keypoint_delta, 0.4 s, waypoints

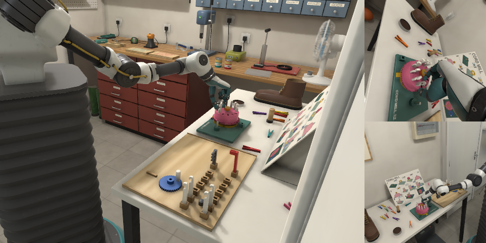R 188 429 1037, 13 96 -23, 90 -2 44, 14, tips 15 27 124, 16 66 126, 7 45 66, -10 40 59, -22 41 53. Base. Camera 535, 2 45 90, 100 -5 0

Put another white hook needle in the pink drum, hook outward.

R498474492503500503495500498t500500500i500501500m499498506r500500505l501498506 B500500500
